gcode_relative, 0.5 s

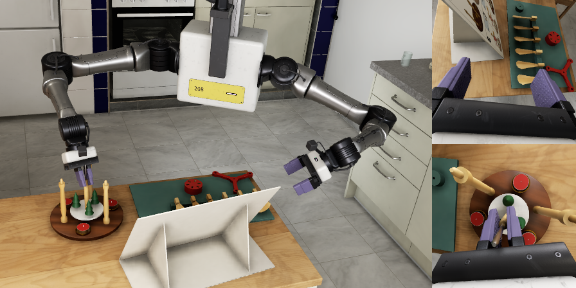R 596 -304 140, 40 39 -83, 70 -71 0, 12. L 485 322 212, 27 -79 -55, -94 -35 4, 94. Base. Camera 1898 264 1101, -86 -12 -50, -18 98 9

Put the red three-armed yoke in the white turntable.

T1 G91 G1 X0.0 Y0.1 Z2.6 A0.0 B0.0 C0.0 S34.3
